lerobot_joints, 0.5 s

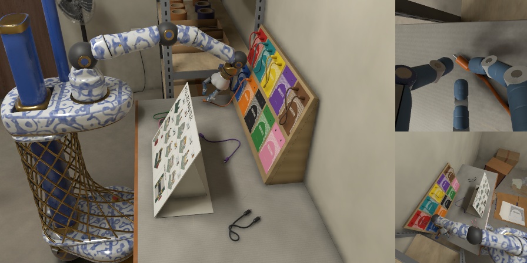R joints -11 75 -16 46 34 90 27, 572 129 37, -47 30 -83, 69 -46 -56, 22, tips 0 -19 147, 16 9 147, -17 10 146. Torso joints 585. Base. Camera 317 -1474 963, 10 81 -57, 99 -13 -1
{"j1.pos": -11.0, "j2.pos": 75.2, "j3.pos": -15.9, "j4.pos": 46.4, "j5.pos": 34.3, "j6.pos": 90.1, "j7.pos": 27.1, "grip.pos": 15, "thumb_x.pos": 0.0, "thumb_y.pos": -18.8, "thumb_z.pos": 146.9, "index_x.pos": 16.2, "index_y.pos": 9.3, "index_z.pos": 146.6, "middle_x.pos": -16.6, "middle_y.pos": 9.6, "middle_z.pos": 146.4, "t1.pos": 584.8, "forward.pos": 0.0, "left.pos": 0.0, "turn_left.pos": 0.0}

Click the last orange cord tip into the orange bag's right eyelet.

{"j1.pos": -9.4, "j2.pos": 80.0, "j3.pos": -14.2, "j4.pos": 42.7, "j5.pos": 35.9, "j6.pos": 91.6, "j7.pos": 28.1, "grip.pos": 15, "thumb_x.pos": 0.0, "thumb_y.pos": -19.6, "thumb_z.pos": 147.2, "index_x.pos": 16.6, "index_y.pos": 10.1, "index_z.pos": 146.8, "middle_x.pos": -16.5, "middle_y.pos": 9.7, "middle_z.pos": 146.4, "t1.pos": 584.6, "forward.pos": -0.1, "left.pos": 0.2, "turn_left.pos": 0.0}
